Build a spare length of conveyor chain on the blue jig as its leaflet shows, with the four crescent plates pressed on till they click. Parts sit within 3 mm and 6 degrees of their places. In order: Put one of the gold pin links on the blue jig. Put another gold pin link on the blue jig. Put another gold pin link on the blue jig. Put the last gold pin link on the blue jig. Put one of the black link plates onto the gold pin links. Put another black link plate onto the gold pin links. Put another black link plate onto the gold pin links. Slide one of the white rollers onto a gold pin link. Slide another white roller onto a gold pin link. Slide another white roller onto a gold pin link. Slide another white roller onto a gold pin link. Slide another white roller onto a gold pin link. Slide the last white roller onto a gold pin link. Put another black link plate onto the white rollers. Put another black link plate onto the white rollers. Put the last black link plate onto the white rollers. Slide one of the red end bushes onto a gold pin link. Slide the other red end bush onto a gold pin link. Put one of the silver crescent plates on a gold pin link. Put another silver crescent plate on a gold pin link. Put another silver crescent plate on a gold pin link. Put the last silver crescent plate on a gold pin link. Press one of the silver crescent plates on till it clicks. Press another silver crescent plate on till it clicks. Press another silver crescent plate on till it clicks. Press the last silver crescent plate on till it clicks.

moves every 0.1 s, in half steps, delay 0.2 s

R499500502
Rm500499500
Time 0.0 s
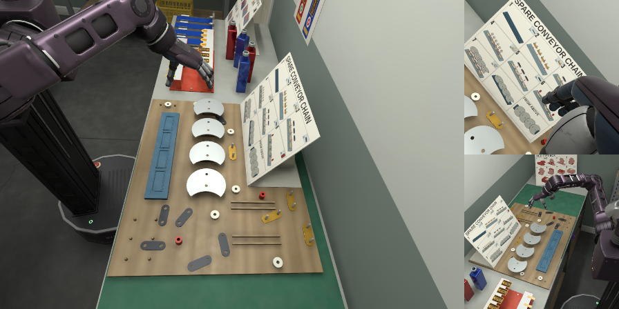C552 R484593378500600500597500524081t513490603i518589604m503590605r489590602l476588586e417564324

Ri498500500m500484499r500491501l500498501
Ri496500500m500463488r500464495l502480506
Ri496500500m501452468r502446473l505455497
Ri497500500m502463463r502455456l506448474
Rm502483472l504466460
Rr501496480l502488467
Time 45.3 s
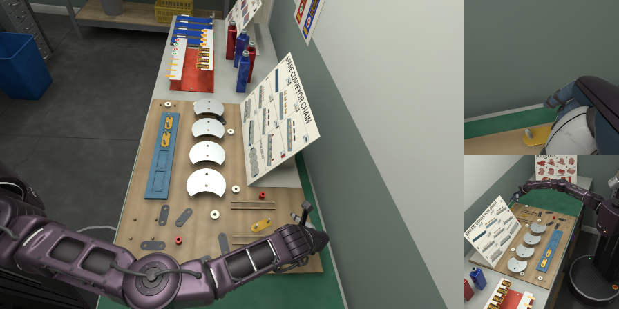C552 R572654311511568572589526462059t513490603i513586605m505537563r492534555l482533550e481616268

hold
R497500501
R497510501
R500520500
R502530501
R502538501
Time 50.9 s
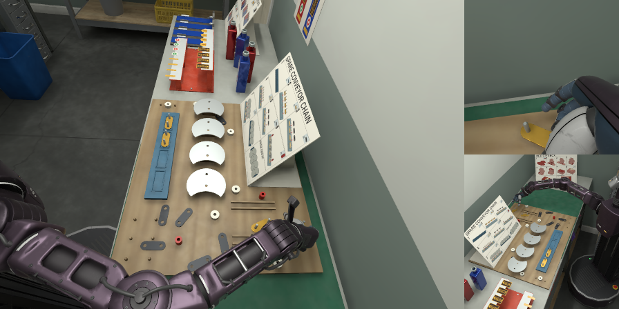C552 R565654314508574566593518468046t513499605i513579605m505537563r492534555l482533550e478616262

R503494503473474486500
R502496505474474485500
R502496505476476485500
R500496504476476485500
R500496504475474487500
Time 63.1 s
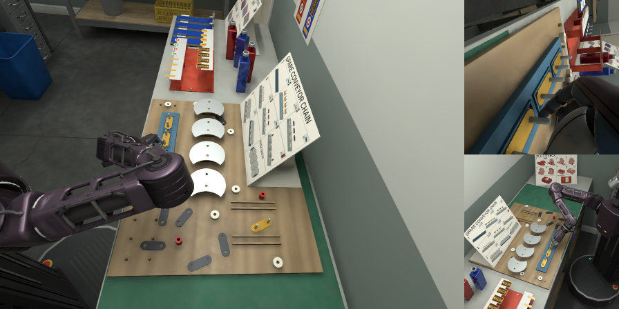C552 R458665374559580503497499600033t512507604i513567605m505538554r491535549l482534544e480601311

hold
hold
hold
R500500500
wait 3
Rt500504500i500496500
Rt500501500i500499500
Rt500498500i500502500
Rt500496500i500504500
Rt500492500i500510500m500499502r500500502l500500501
Rm500499504r500500503l500499503
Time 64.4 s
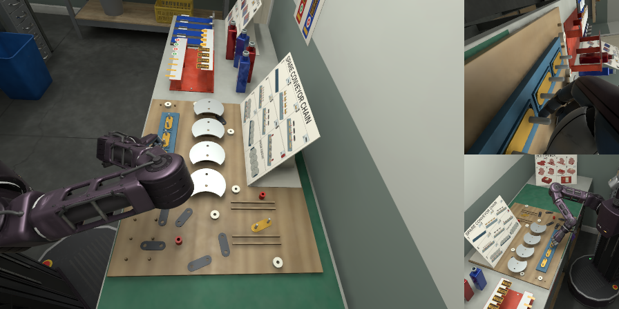C552 R458665374560580503497499600035t512505604i513569605m505538554r491535549l482534544e480601310

R497500501t500498500m500499506r500500503
Rm500500505r500500503
R497496501m500500504r500500503l500500501
R498488499r500500502l500500501
R498474499r500500502l500500501
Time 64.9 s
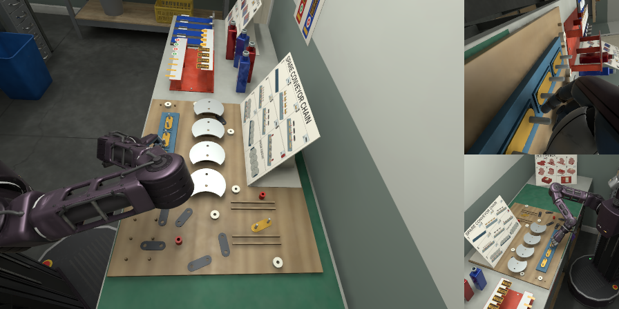C552 R458666374560580503497499600044t512500604i513578605m505537560r491534553l482533547e480601310

R498460499m500500501l501500501
R504448491l501500501
R514438478500502500500l501500501
R530434460501506503500l500500501e501468416
R545436445502510505500r500499501l500500501e501482390
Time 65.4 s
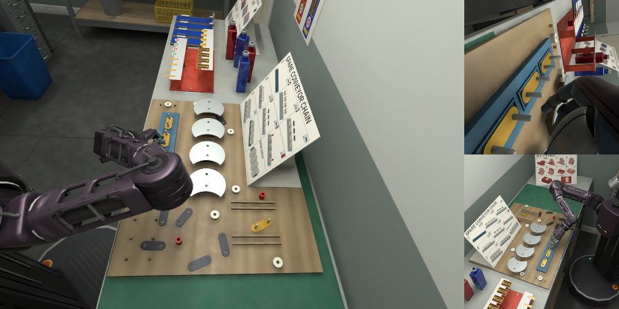C552 R460655372560580503497499600044t512501604i513578605m505537562r491534555l482533549e480595303

R562446435503514508500e500506372
R576460432506520511500e496530370
R584476434508526512500e492544380
R589486438507528514500
R590490440507530514500
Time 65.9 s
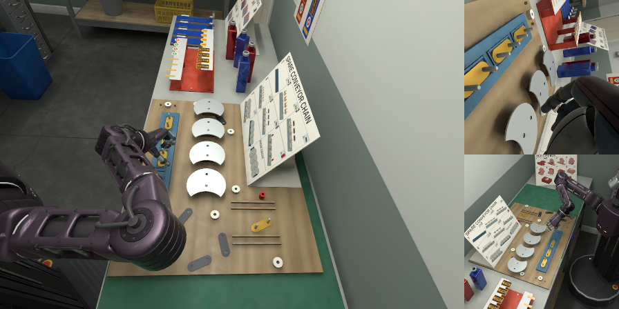C552 R476643356553585499512494599044t512501604i513578605m505537562r492533556l482533550e479598273

R584494444509532515500
R577498452508532516500
R570502458508534516500
R566504463508534516500
R563504464510536517500
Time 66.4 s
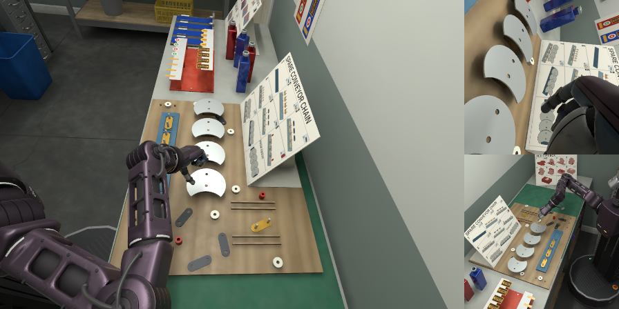C552 R497642341538592493540491591044t512501604i513578605m505537562r492533556l482533550e475610256

R563502464510536517500
R563502464511534515500
R563504464511534515500
R563506464508534516500
R562510466509530515500
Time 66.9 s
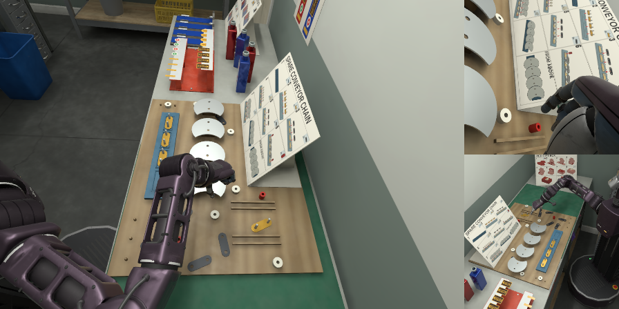C552 R512643332522597493565491575044t512501604i513578605m505537562r492533556l482533550e473614253

R563516470508526512500
R562522472506524511500
R560526475505520509500
R559528477505518509500
R557530478506516507500
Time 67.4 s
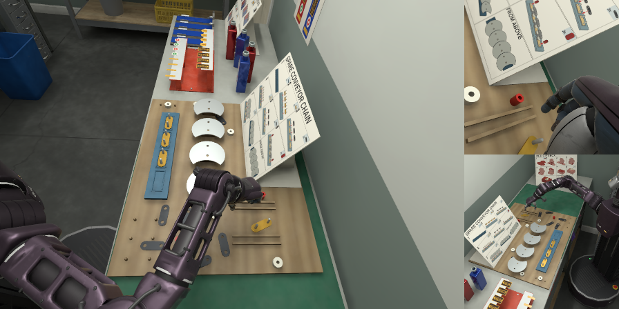C552 R530648323506600496584497555044t512501604i513578605m505537562r492533556l482533550e474614254

R552526481504516506500
R542522483502514505500
R528514490503508503500
hold
hold
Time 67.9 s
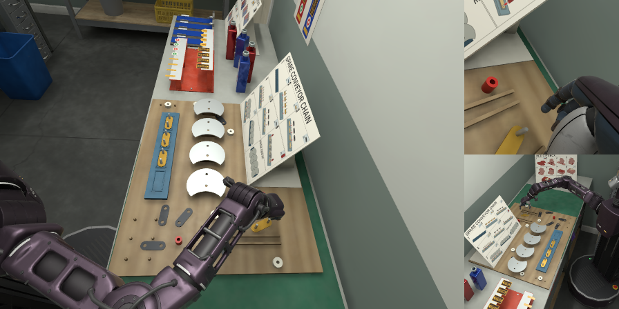C552 R542655318500600500590500544044t512501604i513578605m505537562r492533556l482533550e476613258

hold
hold
R498508499
R497518501
R497528501
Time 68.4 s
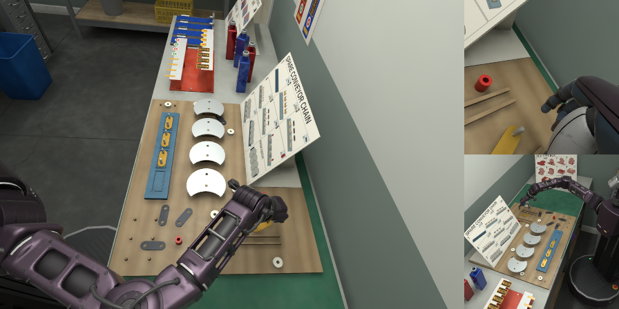C552 R542655318500600500590500544044t512501604i513578605m505537562r492533556l482533550e476614258

R499532502500502500500
R499534502
R499532502
R497530501
R497524501
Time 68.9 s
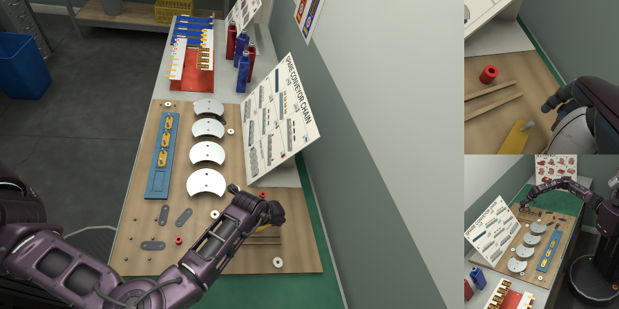C552 R542663318500600500590500543044t512501604i513578605m505537562r492533556l482533550e476615258

R497518501
R498512499
R498506499
hold
R497500501
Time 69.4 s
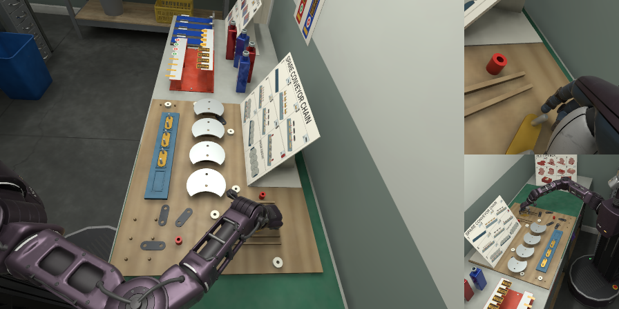C552 R542668318500600500590500543044t512501604i513578605m505537562r492533556l482533550e476616258

hold
Rt500505500i500495500
hold
Rt500505500
Rt500504500i499495500
Rt500504500
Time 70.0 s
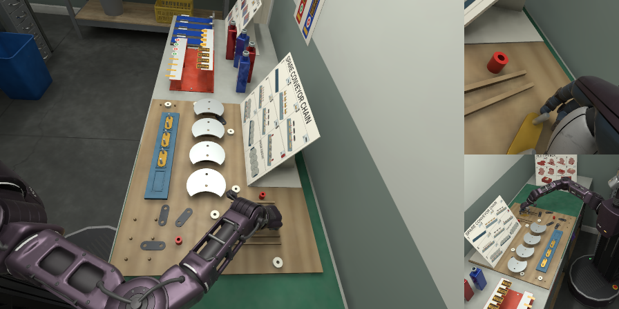C552 R542669318500600500590500543036t512506604i513573605m505537562r492533556l482533550e477616258

Rt500504500i500495500
Rt500504500i500495500
Rt501502500i501497500r500500499
Rt501507500i501493500m500500498r500500498l500500499
Rm500500497r500500497l501500498
Rt500508500i500492500
Ri500492499m500500497r500500497l501500498
Rm500500497l500500498
Rr500500498
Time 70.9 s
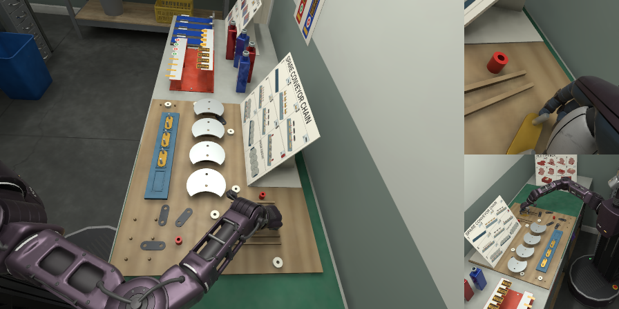C552 R542669318500600500590500543032t513509605i512569606m505537559r492533553l483533548e477616258

Rm500500497r500500498l500500498
hold
R497494501
R497486501m500501498r500501499l500501499
R499474502
R497466501
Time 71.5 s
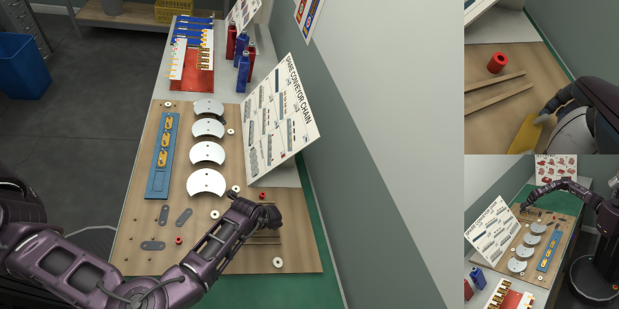C552 R542668318500600500590500543032t513508605i512569605m505537555r492533550l482533545e476616258

R497454501
R496446500498498499500r500501499
R487446505498496499500
R474450511500490500500
R451460518500482500500
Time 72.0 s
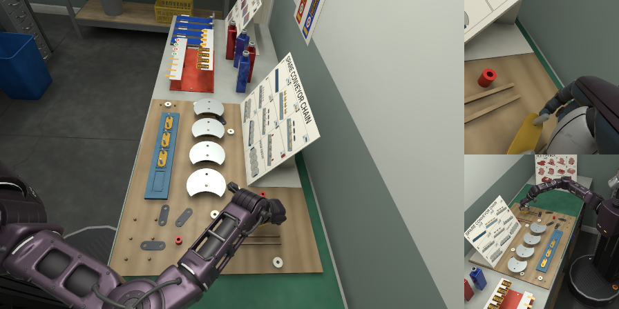C552 R541655319500600499589500545032t513508605i512569605m505538554r492535549l482534544e476614258

R430470527500472500500
R414480535500466500500
R406486538499462502500
R406492538499462502500
R406496537499460502500
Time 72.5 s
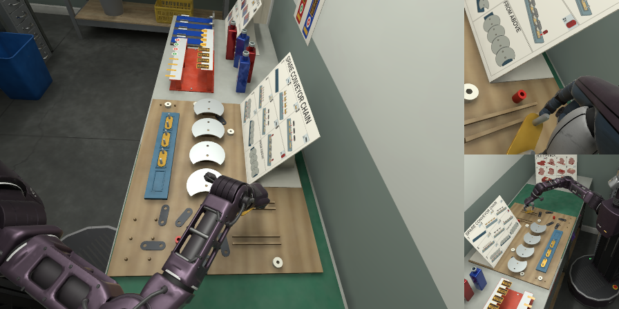C552 R522649327501600499574500568032t513508605i512569605m505538554r492535549l482534544e473616253

R406498537499460502500
R406498537501462503500
R408500539501462503500
R408500537501460503500
R408502537499460502500
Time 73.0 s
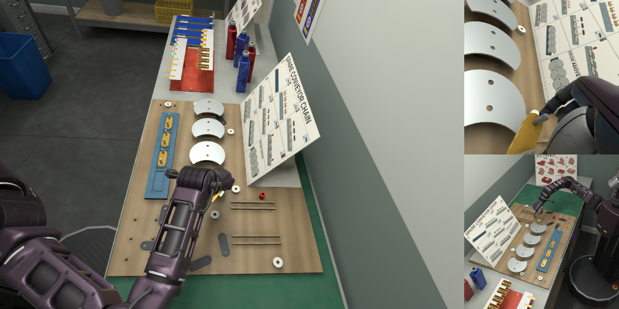C552 R501649335500600500550500587032t513508605i512569605m505538554r492535549l482534544e473616251

R408502537500462500500
R408502537500462500500e507482518
R411504536501462503500e510478524
R416506534501466503500
R422510530499472502500
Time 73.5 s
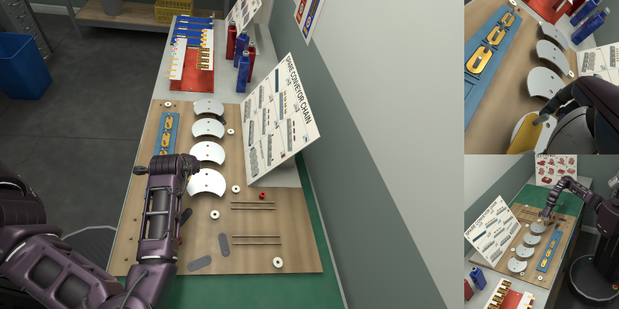C552 R478649345501600500517500599032t513508605i512569605m505538554r492535549l482534544e475613256

R432512528499478502500
R440516525502482501500
R455522518502488501500
R469530511500492500500
R482538506
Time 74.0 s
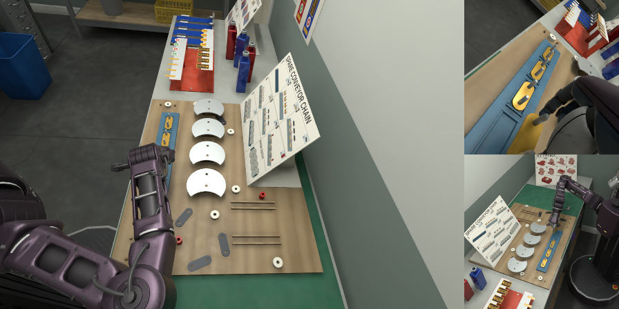C552 R461654352500600500498500600032t513508605i512569605m505538554r492535549l482534544e478609263

R492540503
R497534501
R498526499
R498514499
hold
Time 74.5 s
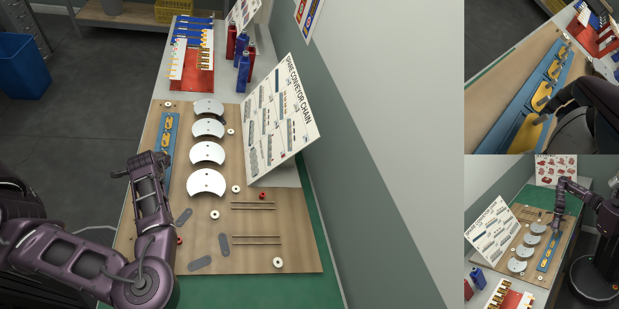C552 R460662352500600499497501600032t513508605i512569605m505538554r492535549l482534544e479612265

R497500501
hold
R497500501499500502500
R499500502497500507500
R502502501494500515500
R502504501490500518500e501492507
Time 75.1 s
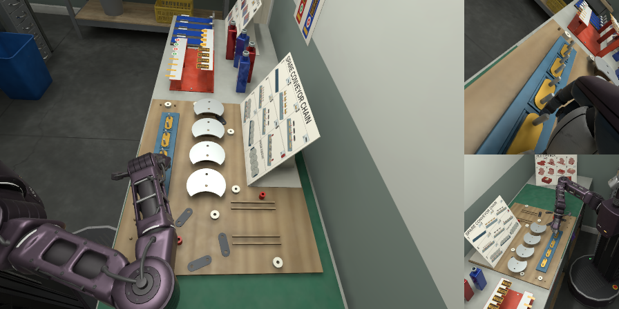C552 R459663352499600499497501600032t513508605i512569605m505538554r492535549l482534544e479612265

R500504500491500516500
R499504502496500509500
R500504500
R502504501
R501502503
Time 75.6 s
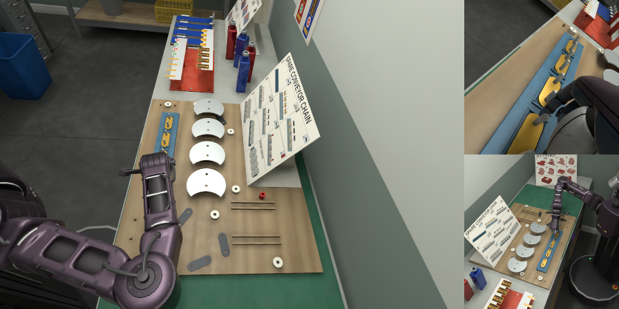C552 R460664352487599494496506600032t513508605i512569605m505538554r492535549l482534544e480611267

R498502504500500494500
R497500503503500488500
R496502500506500485500
R494502500506500485500
R494502500505500489500
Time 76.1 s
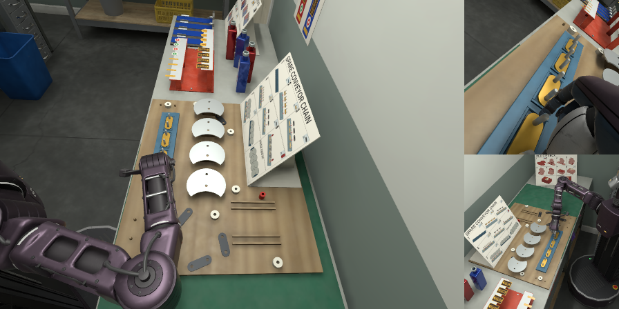C552 R460665352492600495497505600032t513508605i512568605m505538554r492535549l482534544e480611266

R496500500503500493500t499509499i501493500r500501499
hold
hold
Rt500506500i501495500
Rt500502500i500498500
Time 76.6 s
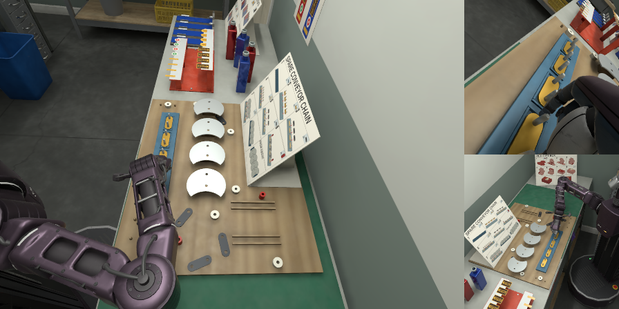C552 R459665352499600499497501600034t512507604i513570605m505538554r492536548l482534544e479612266

Rt500499500i500501500
Rt500497500i500503500
Rt500495500i500505500
Rt500492500i500508500m500499504r500499503l500500501
Rt501495500i500506500m500499506l500500503
Rm500499506l500499503
Rm500500505r500500502
R498492499t500501500l500500501
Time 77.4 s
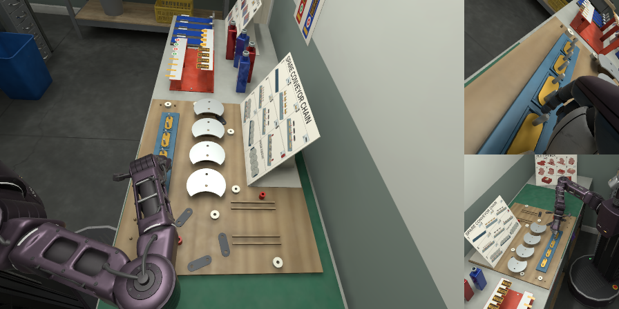C552 R459665352499600498497502600044t513500605i513577605m505536559r492535551l482534547e479612266

R498484499r500500502l500500501
R497470501l500500501
R497460501r500500502l500500501
R497458501l500500501
R497466501r500499502l501499502
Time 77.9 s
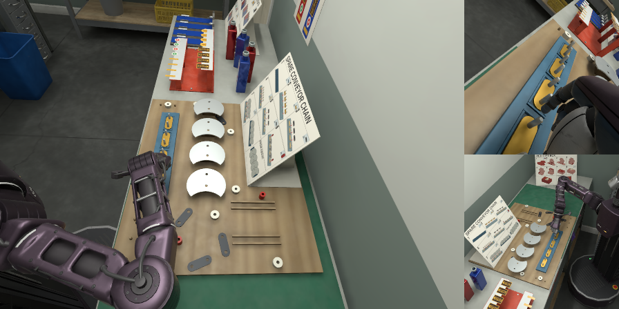C552 R459659352499600499497501600043t513501605i513578605m505537562r492535553l481533548e479610265

R499478502
R499492502
hold
hold
B500502497
B500510488
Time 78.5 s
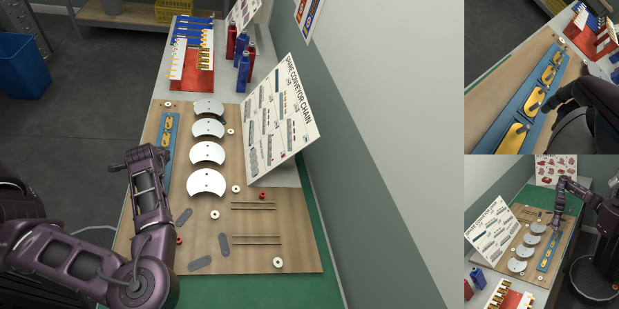C552 R459655352499600498497502600043t513501605i513578605m505537562r492534555l482532550e479609265

B501523473
B502536458
B503547446
B503554437
B504561429
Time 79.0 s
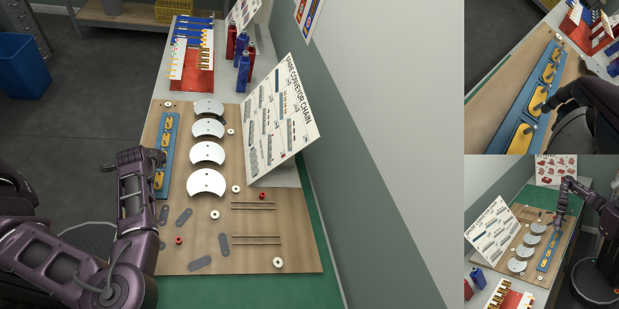C552 R454655351499600498508502600043t513501605i513578605m505537562r492534555l482532550e464609262

B505564425
R499500502 B506565424
B506564425
B505561429
B504554437
